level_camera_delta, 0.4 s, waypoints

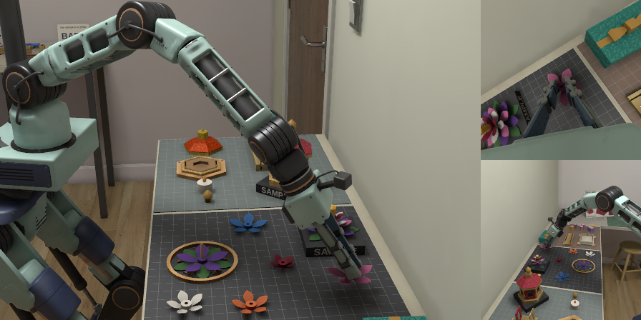R 202 652 980, 53 84 -11, -21 1 -98, 19. Camera 716, 0 41 91, 100 1 0

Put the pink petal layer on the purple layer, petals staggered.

R361487552500538501496
